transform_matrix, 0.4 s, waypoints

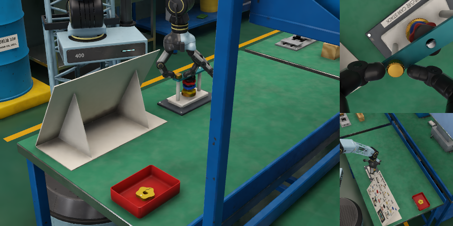R 487 255 976, 0 2 -100, 20 98 1, 31, tips 0 -28 157, 30 124 157, 0 26 160, -30 125 157. Base. Camera 1905 -309 1640, -83 31 -47, 34 94 2
matrix: -0.980 0.200 -0.001 0.487 0.200 0.980 0.015 0.255 0.004 0.015 -1.000 0.976; gripper: 0.031; thumb: 0.000 -0.028 0.157; index: 0.030 0.124 0.157; middle: 0.000 0.026 0.160; ring: -0.030 0.125 0.157
base: 0.000 0.000 0.000

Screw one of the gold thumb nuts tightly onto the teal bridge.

matrix: -0.977 0.211 -0.001 0.488 0.211 0.977 0.015 0.256 0.005 0.015 -1.000 0.975; gripper: 0.020; thumb: 0.000 -0.023 0.158; middle: 0.000 0.021 0.160
